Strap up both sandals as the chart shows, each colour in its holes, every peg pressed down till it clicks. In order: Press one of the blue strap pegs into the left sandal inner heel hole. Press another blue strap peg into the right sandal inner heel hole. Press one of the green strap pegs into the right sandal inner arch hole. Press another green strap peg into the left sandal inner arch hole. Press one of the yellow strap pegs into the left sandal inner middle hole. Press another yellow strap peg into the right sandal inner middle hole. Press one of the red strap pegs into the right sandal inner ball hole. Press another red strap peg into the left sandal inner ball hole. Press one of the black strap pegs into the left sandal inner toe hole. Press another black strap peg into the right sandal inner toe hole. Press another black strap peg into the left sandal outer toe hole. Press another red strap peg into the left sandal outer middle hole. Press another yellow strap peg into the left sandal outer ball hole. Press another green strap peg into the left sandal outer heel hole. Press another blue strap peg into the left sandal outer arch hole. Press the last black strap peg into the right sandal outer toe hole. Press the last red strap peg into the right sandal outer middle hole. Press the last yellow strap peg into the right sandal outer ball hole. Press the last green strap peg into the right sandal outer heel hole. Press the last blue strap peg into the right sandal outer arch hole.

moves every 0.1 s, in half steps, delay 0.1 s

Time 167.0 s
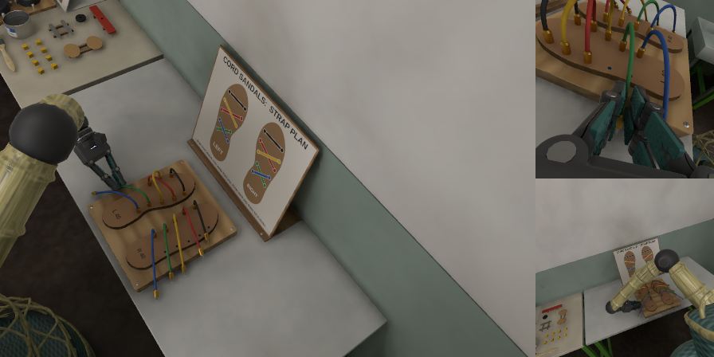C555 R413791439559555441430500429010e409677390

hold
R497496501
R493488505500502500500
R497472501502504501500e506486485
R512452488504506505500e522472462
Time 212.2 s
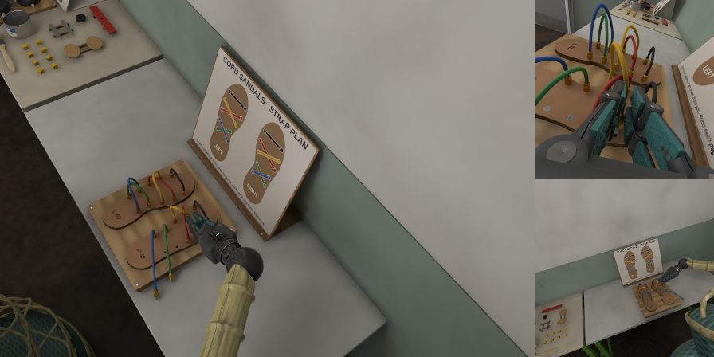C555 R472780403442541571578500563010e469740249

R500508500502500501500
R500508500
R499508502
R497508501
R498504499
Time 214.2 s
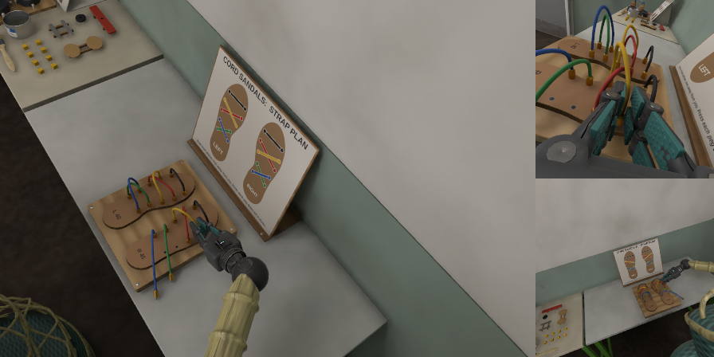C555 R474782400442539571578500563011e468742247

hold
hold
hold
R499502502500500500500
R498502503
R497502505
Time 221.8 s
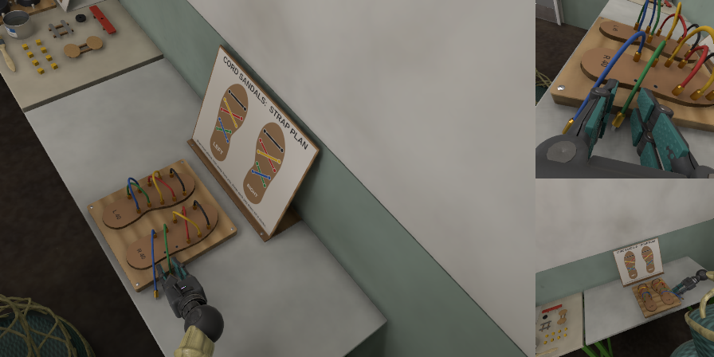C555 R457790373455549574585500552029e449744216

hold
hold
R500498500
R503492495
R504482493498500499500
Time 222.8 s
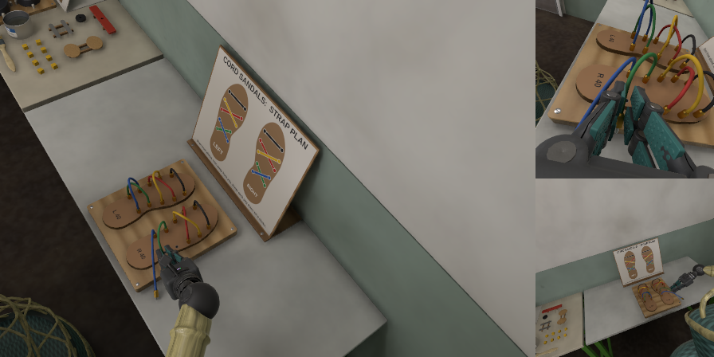C555 R453779382457560568585500553011e455736225

R475500559492500493500e534474557
R482506543495500497500e525482545
R487506527
R492504514
hold
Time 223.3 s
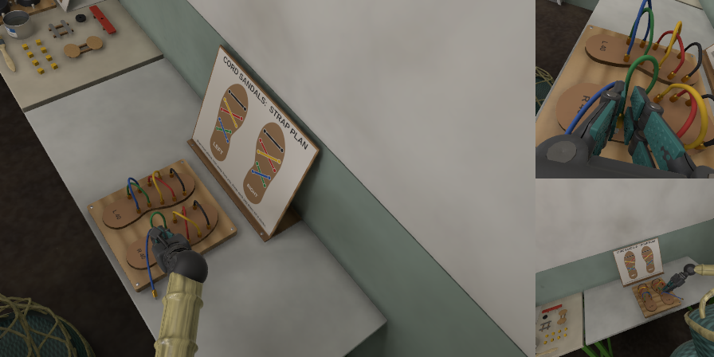C555 R449780391459564565585500553011e461732235

hold
hold
R502498497512500507500
R504498493524500514500
R505500487530500520500
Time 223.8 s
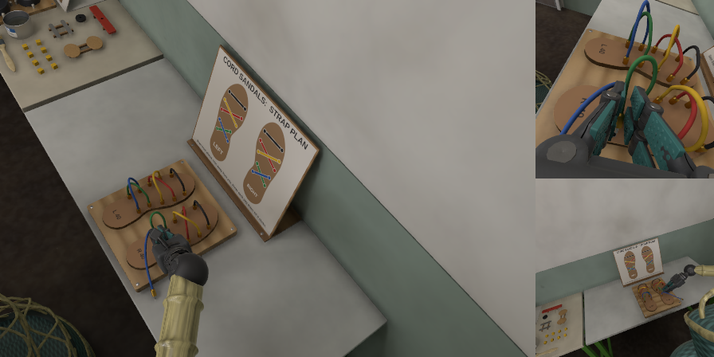C555 R449780391456556570585500553011e460736232

R507502488530500520500
R503502495519500511500
R501504498
R499508502502500501500
R499510502
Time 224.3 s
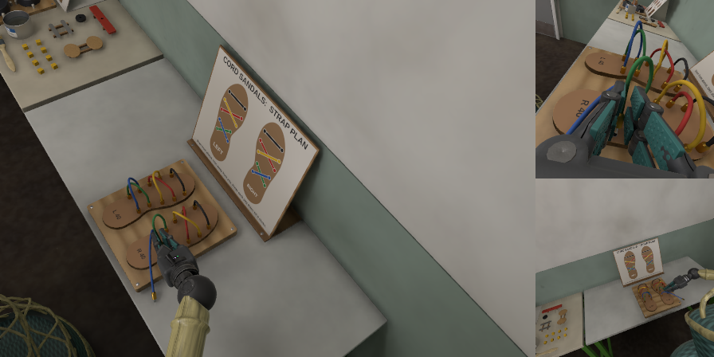C555 R450781389451541577585500553011e457743227

R500508500
R500506500
R500504500
R501502498
R503502495
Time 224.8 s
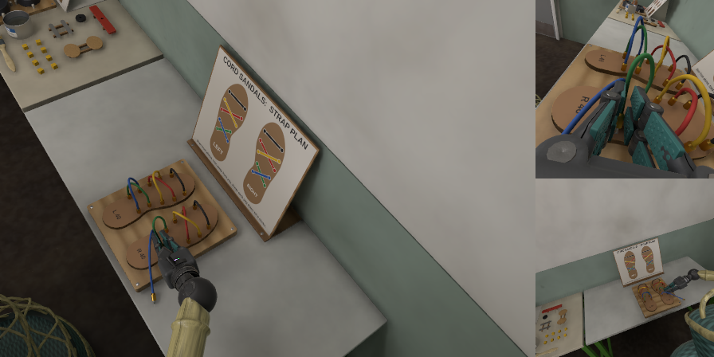C555 R450782389451541577585500553011e457744227

R505500491
R508500491
R509500489
R508500486
R508502486
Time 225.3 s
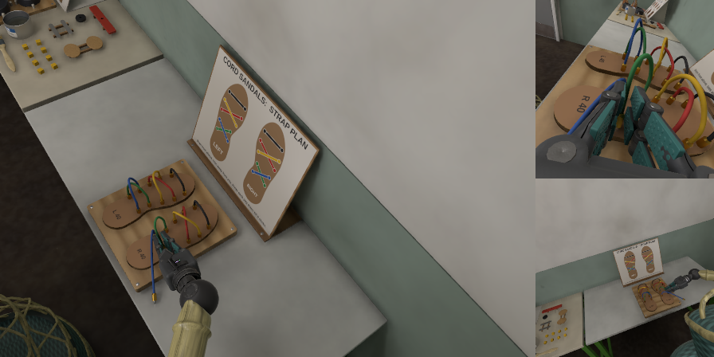C555 R452781388451540578585500553011e456744226

R506504490
R504506493
R503506495
hold
hold
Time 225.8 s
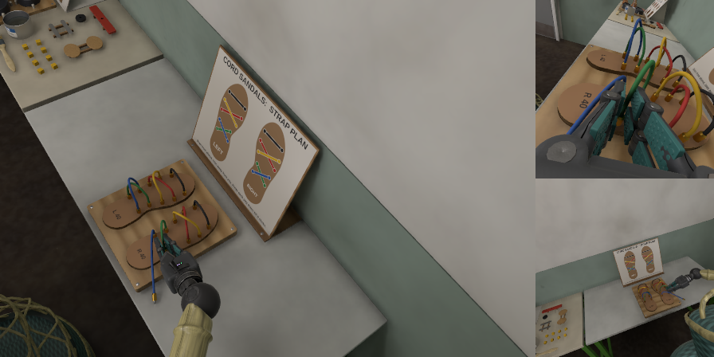C555 R453781386451540578585499553010e455744225

hold
R500506500
R499506502
hold
hold
R499502502500500500500
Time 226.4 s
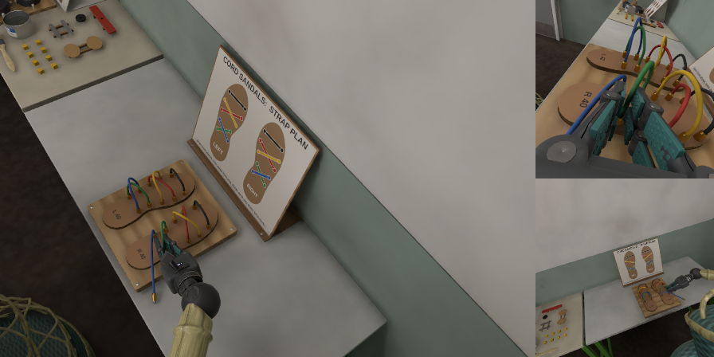C555 R453782386451540577585500553010e456744225

hold
hold
R498502503
R496502507
hold
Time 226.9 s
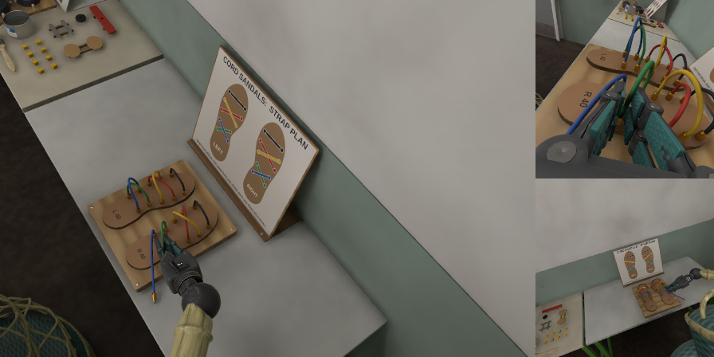C555 R453782386451541577585500553010e456744225

hold
hold
hold
R496502507
R496502507498500499500
R496502507
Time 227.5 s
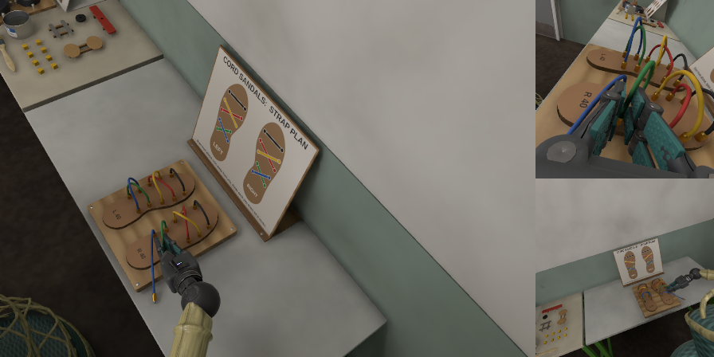C555 R452782387451541577585500553010e456744226

hold
hold
hold
R498504503
R499508502498500499500
R499512502
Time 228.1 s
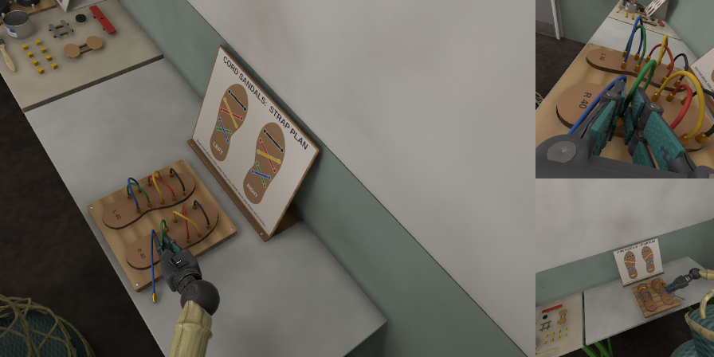C555 R452782387452542577585500553010e456743226

R499516502
R499520502
R499522502
R501518503
hold
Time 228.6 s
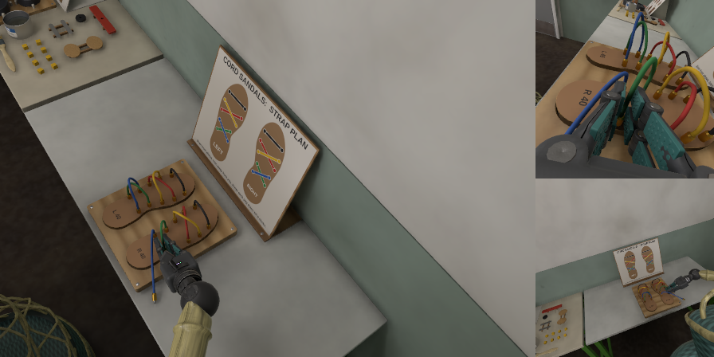C555 R452783387452541577585500553010e456744226

R501514503
R501508503
hold
hold
R502500501500500500500
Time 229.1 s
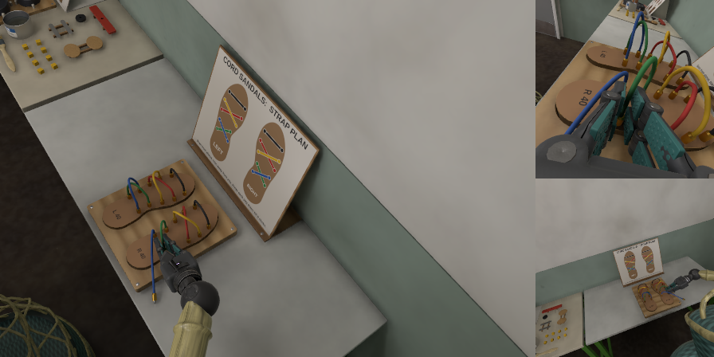C555 R452784387451542577585500553010e457744226

hold
hold
R499500502
R499500502500500500500
hold
hold
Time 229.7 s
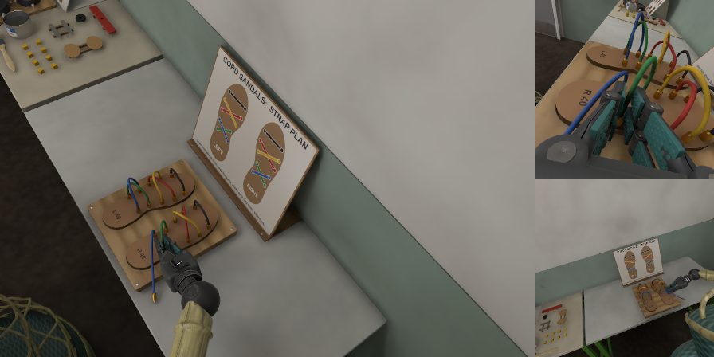C555 R452784387451541577584501554010e457744226

hold
hold
R499500502500500500515
hold
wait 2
R503498495
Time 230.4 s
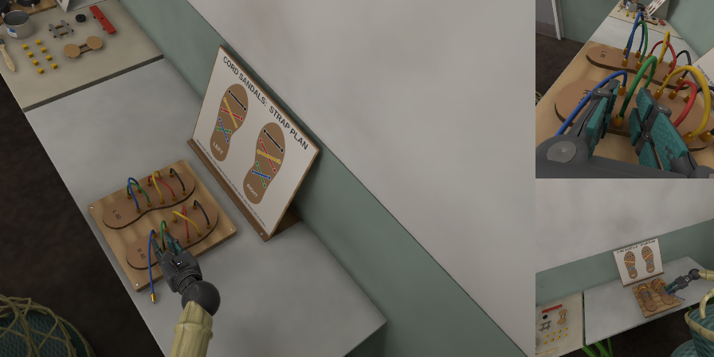C555 R452784387451541577584501554025e457744226

R508498486499502497500
R517490471
R525476454
R525462438493504496500
R515452427486510492500
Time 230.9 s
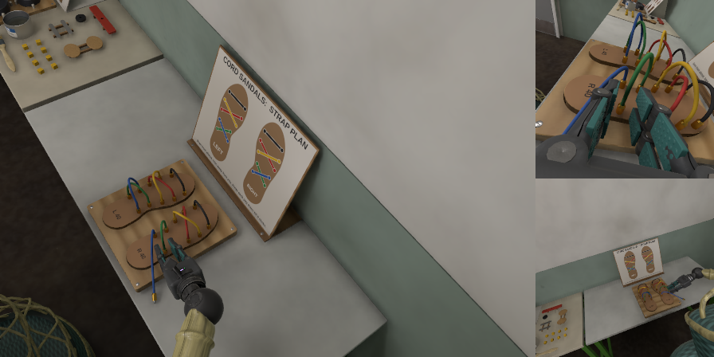C555 R457780379453543577585500552026e450743218

R496450419478516487500
R481456414466524483500
R472472414459528483500
R471492416456528484500
R473514435460524488500
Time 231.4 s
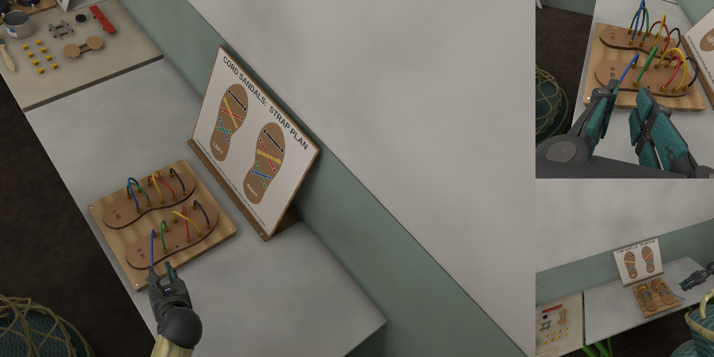C555 R453770357475568569594500534026e434744201

R478532466470518492500
R482544499480512495500
R487550522
R490544529
R494530522
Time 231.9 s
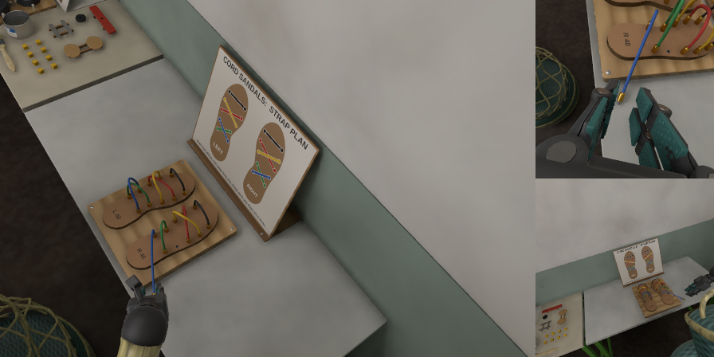C555 R449780353487581557597500522026e436743203

R496516511
R497506505
hold
hold
R499514513506496501500
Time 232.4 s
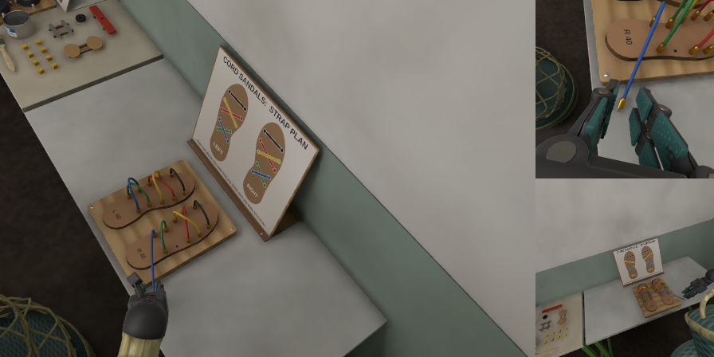C555 R448783355487581557597500523025e437742204

R497532526512492503500
R494540529510492503500
R493536528506494501500e519508516
R492524521e514504513
R496514511e508500507
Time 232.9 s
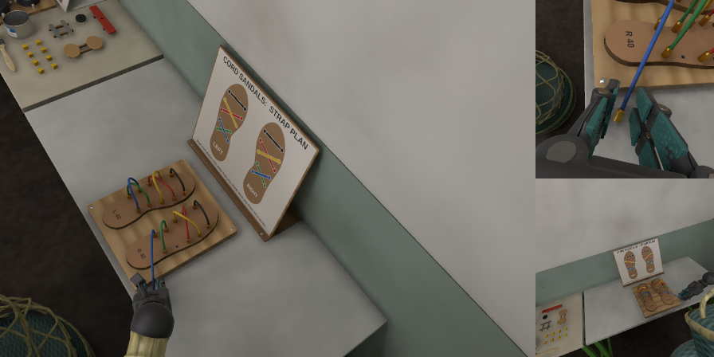C555 R447792361482577561596500528026e441743207

hold
hold
hold
R499500502500500500475
hold
hold
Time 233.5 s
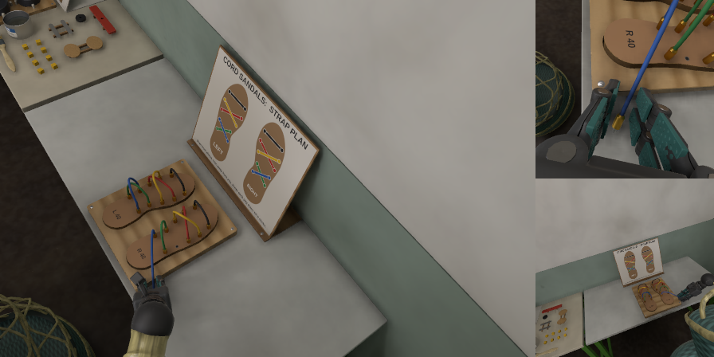C555 R447793362482577562596500528019e441743208

hold
hold
hold
R499494497
R502486492
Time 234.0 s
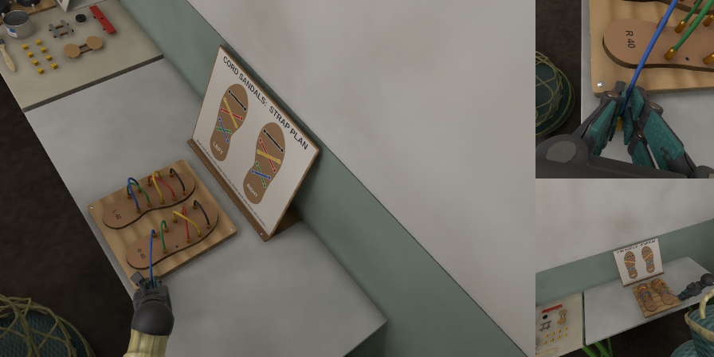C555 R447792362482577562596500528010e441743207

R506468494502496501500
R508446502503492502500
R511426516505488503500
R512412530508482502500
R515412541508478502500
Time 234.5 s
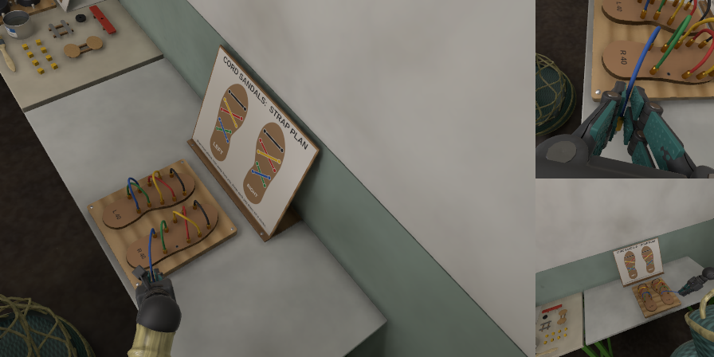C555 R450776364475574563593500537010e443739210

R520420549509478505500e543470553
R530438559509480505500e549474563
R539460572509480505500e555474576
R541484577509480505500e555480581
R534508576507482504500e551496576
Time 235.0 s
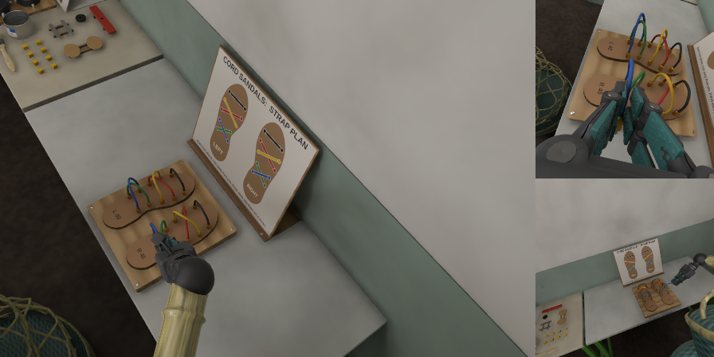C555 R458762381459568561584501555009e456732228

R516534563508486502500e540510563
R496558546506488501500
R482566536503492502500
R477562531502496501500
R480546526
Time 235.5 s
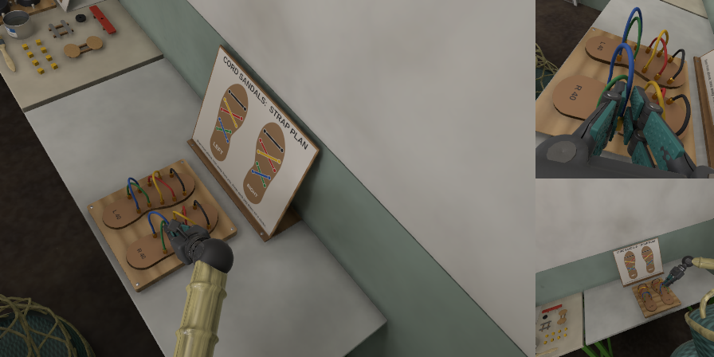C555 R458776393451564559577500563009e465735241

R485528517
R490514508
hold
R497502501
hold
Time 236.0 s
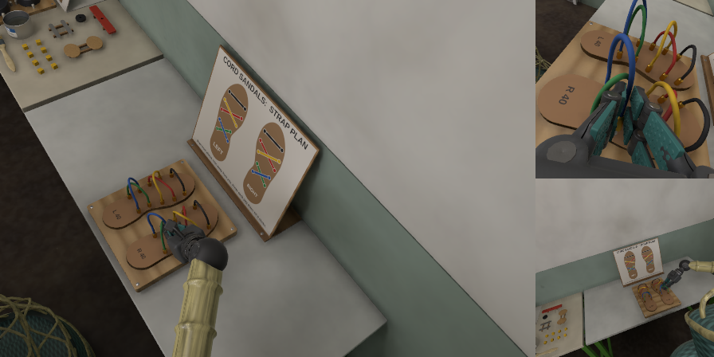C555 R456780396452564559578500563009e466736243

hold
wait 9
R501500498515500514500
R505502496528500523500
R507506495522500518500
R504508498
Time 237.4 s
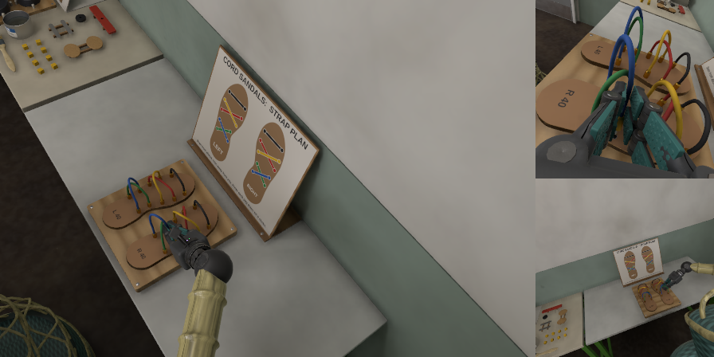C555 R457780395445551567577500563009e464742239

R498508503
R496508502
R499508502
R500506500
R500504500
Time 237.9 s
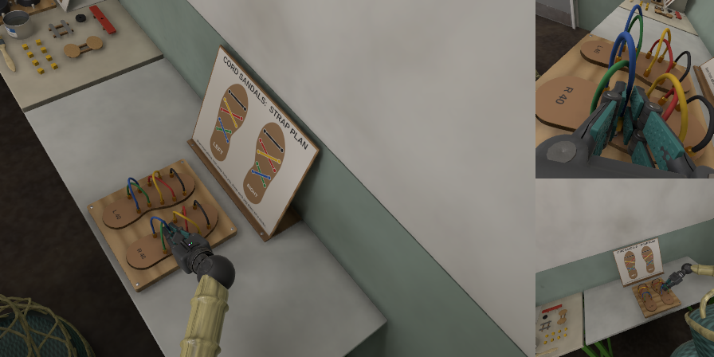C555 R457782395445550567577500563009e464743239

R501504498
R506506494
R508504491
R508504491
R509504489
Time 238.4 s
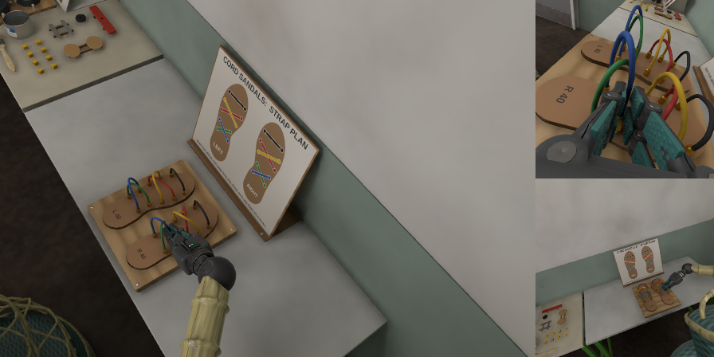C555 R457782394445549567577500563009e464744238

R509502489
R509502489
R507502492
R506502494e498506496
hold
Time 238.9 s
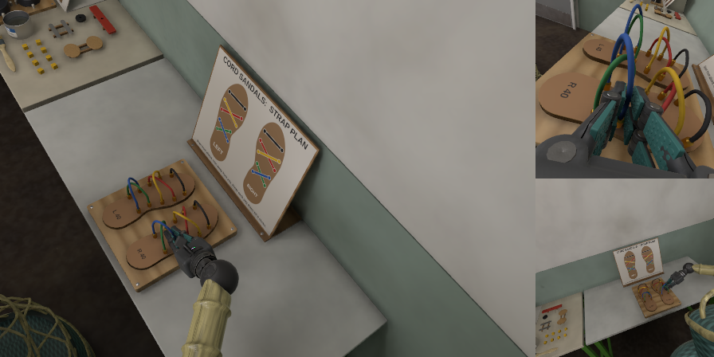C555 R459782392445549567577500563010e463744237

hold
hold
hold
R499504502
R495504504500500500500
hold
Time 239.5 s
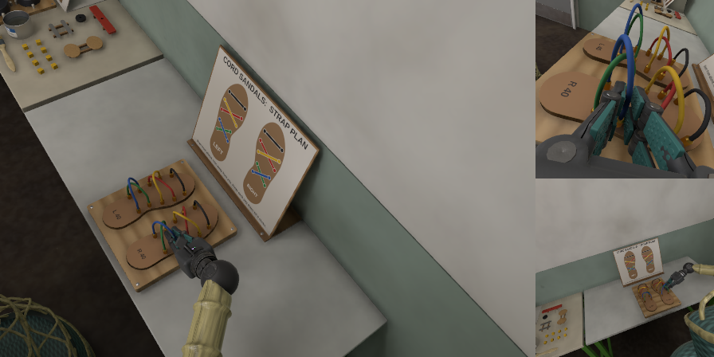C555 R459782392445550567577500563010e463744237

hold
hold
R495504504
R494504506
hold
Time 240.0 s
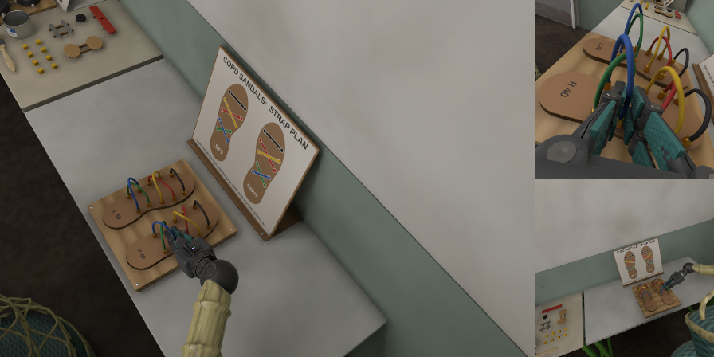C555 R458782393445550567577500563010e463744237

hold
hold
R499506502
R501510498
R501514498
R500516500
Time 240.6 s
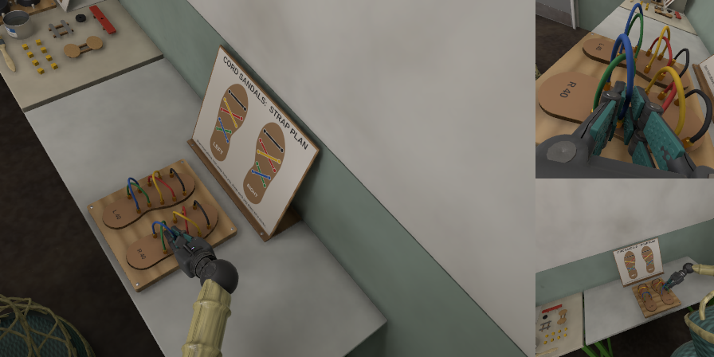C555 R458783393445549567577500563010e463745237

R500520500
R500522500
R500518500
hold
R500514500
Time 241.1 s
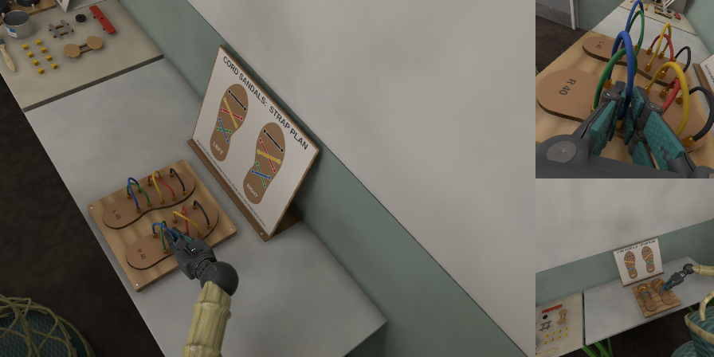C555 R459784393445549568577499563010e463745237

R500510500
hold
R500508500
hold
hold
R500500500500500500500
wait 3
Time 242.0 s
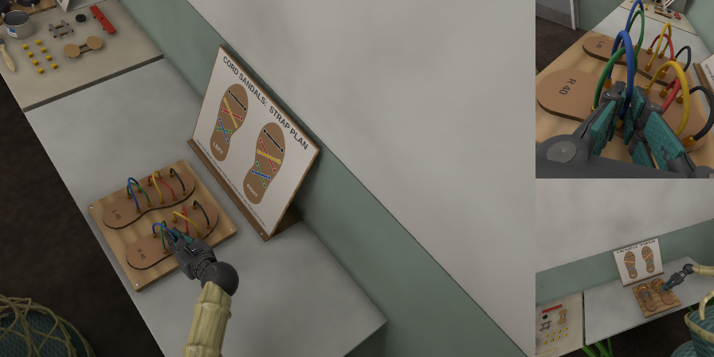C555 R459784393445549568577500563010e463745237

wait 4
R499500502500500500515
hold
hold
hold
R501498498
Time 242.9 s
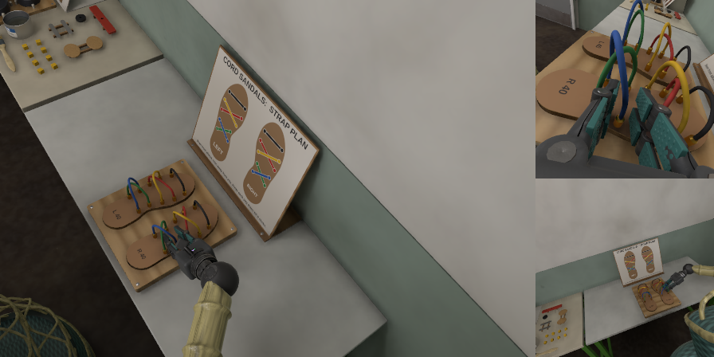C555 R459784393445549568577500563025e463745237

R508496491498500499500
R517492480
R528476463498500499500
R537460452497500498525
R541442450494500494500
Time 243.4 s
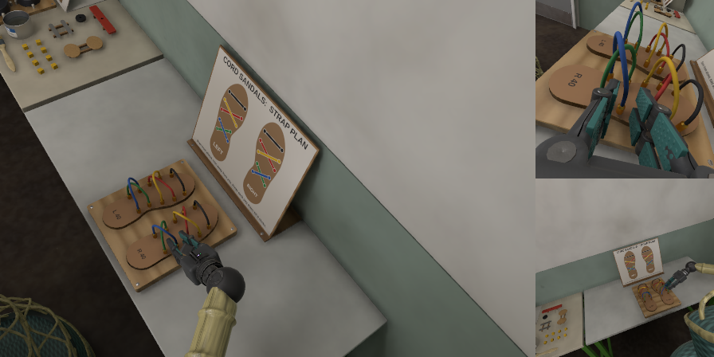C555 R465779385445550567578500563030e460743232

R540430452489500491500
R535418456484500488500
R532412461482498487500e495470497
R527416465483498485500e498470503
R525426469482500487500
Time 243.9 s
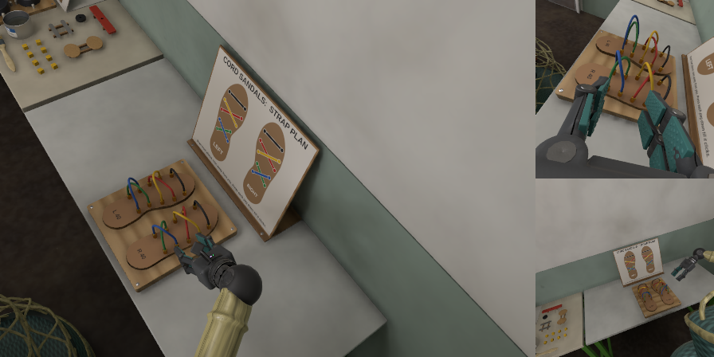C555 R475758373452564559577500563050e457735228

R518444478487500490500
R512464488492500493500
R505484496
hold
hold
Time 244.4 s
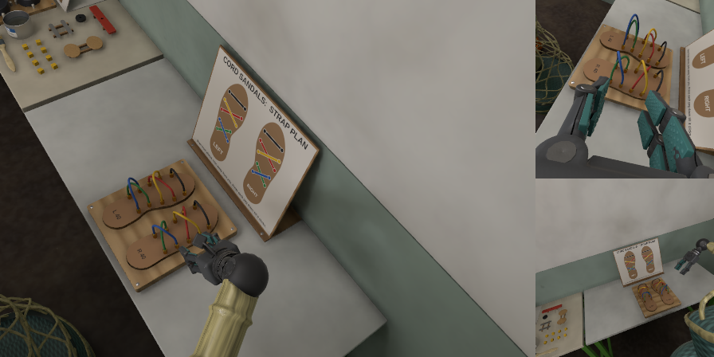C555 R478750369455570555578500563050e457731229

hold
hold
hold
hold
hold
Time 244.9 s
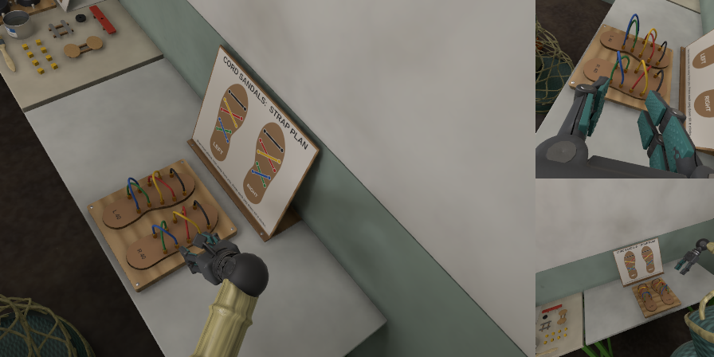C555 R478750369455570555578500563050e457731229

hold
hold
hold
hold
hold
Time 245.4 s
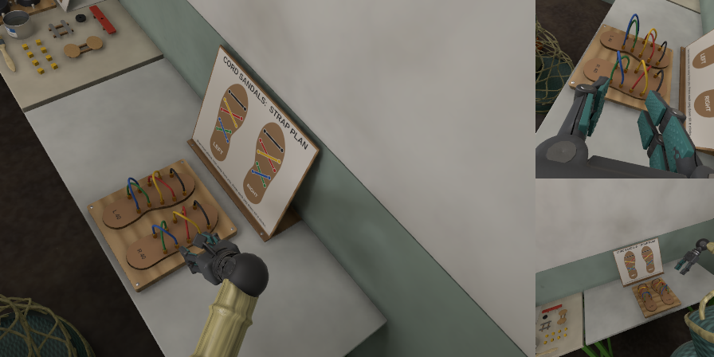C555 R478750369455570555578500563050e457731229

done
